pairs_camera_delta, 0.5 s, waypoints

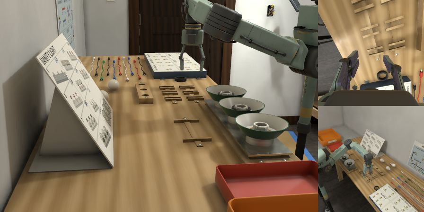R 135 -163 1487, 0 95 30, -99 -5 15, 66. Base. Camera 1253, 1 -95 -31

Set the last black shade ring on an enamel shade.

position x=-33 y=-11 z=+140 rotation rx=+0.5 ry=-22.2 rz=-6.5 | base forward=+0 left=+0 turn_left=+0.0
